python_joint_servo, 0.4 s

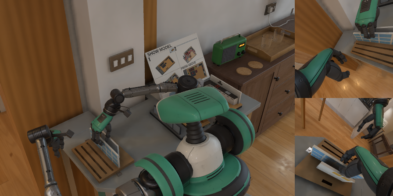R joints 120 7 -91 79 114 -58 -22, 500 180 95, 0 0 -100, -1 100 0, 17, tips 15 31 124, 23 63 126, 6 63 125, -10 41 66, -21 39 59. L joints 108 87 -69 102 106 -75 -17, 523 380 145, 0 -1 -100, -82 57 0, 32, tips 15 -23 125, 24 -70 126, 7 -70 125, -10 -40 66, -21 -39 60. Torso joints 112. Base. Camera -406 644 1070, 63 -50 -59, -63 -78 -1
right.servo_j([2.086, 0.120, -1.583, 1.371, 1.991, -1.012, -0.383])
right.gripper.move(0.017)
right.move_thumb(0.015, 0.031, 0.124)
right.move_index(0.023, 0.063, 0.126)
right.move_middle(0.006, 0.063, 0.125)
right.move_ring(-0.010, 0.041, 0.066)
right.move_little(-0.021, 0.039, 0.059)
left.servo_j([1.892, 1.510, -1.203, 1.780, 1.857, -1.318, -0.303])
left.gripper.move(0.032)
left.move_thumb(0.015, -0.023, 0.125)
left.move_index(0.024, -0.070, 0.126)
left.move_middle(0.007, -0.070, 0.125)
left.move_ring(-0.010, -0.040, 0.066)
left.move_little(-0.021, -0.039, 0.060)
torso.move(0.112)
base.move(0.000, 0.000, 0.000)

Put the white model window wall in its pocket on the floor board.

right.servo_j([2.083, 0.119, -1.584, 1.371, 1.987, -1.008, -0.382])
right.gripper.move(0.011)
right.move_thumb(0.015, 0.036, 0.124)
right.move_index(0.023, 0.058, 0.126)
right.move_middle(0.006, 0.058, 0.125)
left.move_middle(0.006, -0.070, 0.125)
left.move_ring(-0.010, -0.040, 0.065)
